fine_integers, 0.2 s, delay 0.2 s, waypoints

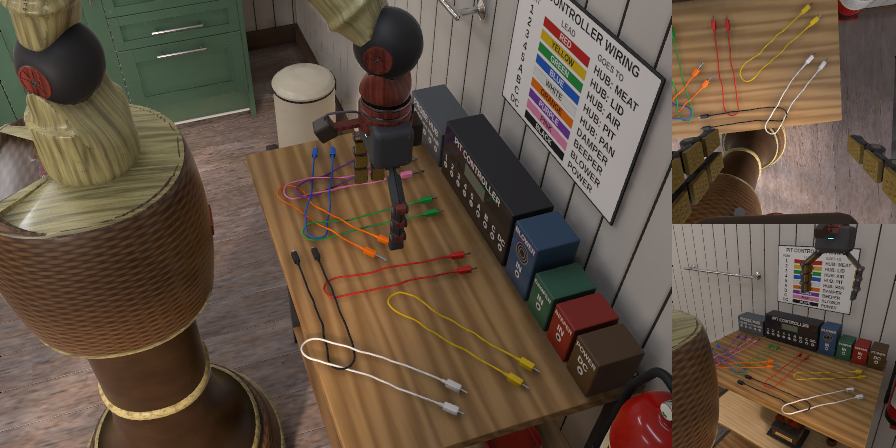R 458 -281 383, 0 0 -100, 0 -100 0, 132. Base. Camera 253 -971 1088, 14 69 -71, 98 -22 -3
45832,-28051,38314,-31395,-1,74,13197,0,0,0

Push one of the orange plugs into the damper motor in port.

45738,-27983,38408,-31408,-1,16,13199,2126,-3375,770
